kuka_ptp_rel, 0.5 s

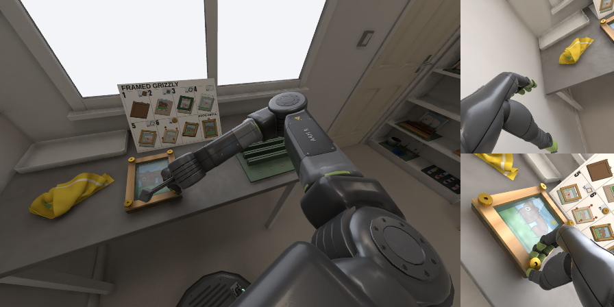R joints 97 37 -109 123 -137 71 -89, 449 -88 48, 0 0 -100, 99 13 0, 16, tips 15 29 125, 23 60 125, 6 61 125, -11 43 56, -22 42 51. L joints 59 120 -19 124 114 -74 21, 297 407 349, 0 0 -100, -100 0 0, 96, tips 15 12 123, 21 -106 124, 4 -106 125, -13 -107 122, -28 -104 102. Torso joints 231. Base. Head -36 41. Camera 107 -49 542, 55 -45 -71, -59 -81 6

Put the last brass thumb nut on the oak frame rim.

R: PTP_REL {A1 -0.21, A2 -18.08, A3 2.02, A4 -16.97, A5 23.54, A6 29.62, A7 50.06}
R: GRIP(1.4)
L: PTP_REL {A1 -0.06, A2 0.04, A3 0.33, A4 -0.01, A5 0.12, A6 -0.15, A7 0.08}
